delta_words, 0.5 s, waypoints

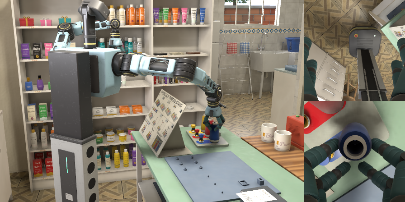R 334 565 1689, 9 98 19, 91 0 -42, 38, tips 19 -26 131, 19 28 131, -19 13 128, -19 -14 128. L -232 234 2101, 0 100 0, 87 0 -50, 112, tips 19 66 131, 19 -66 131, -19 -66 131, -19 66 131. Base. Camera 672, 0 24 97, 100 1 0

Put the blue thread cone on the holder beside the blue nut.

R right 0 tipaway 0 open 8t500495500i500505500m500506501r500494501 L right 0 tipaway 0 B501500500
